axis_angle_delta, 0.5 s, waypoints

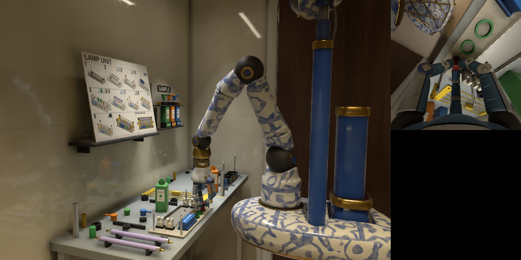R 355 16 40, -1 -5 -100, 99 10 -2, 9, tips 0 -13 146, 11 6 146, -11 6 146. Base. Camera -36 1140 430, 35 -93 -8, -94 -35 0

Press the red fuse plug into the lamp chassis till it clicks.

position: 0.0 -0.1 -0.7; rotation: 0.43 -0.84 0.33 0.1; gripper: 0.4; thumb: 0.0 1.8 -0.9; index: -2.1 -1.2 -1.4; middle: 2.3 -1.4 -1.6
